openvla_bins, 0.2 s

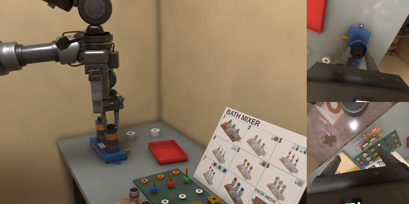R -122 -4 744, 2 96 27, -3 -27 96, 110. L -185 102 1380, 2 96 27, -89 15 -44, 43. Base. Camera 623, -2 -96 -27

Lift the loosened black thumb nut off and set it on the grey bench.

128 128 128 128 128 128 255 128 128 128 129 163 138 62 128 128 128
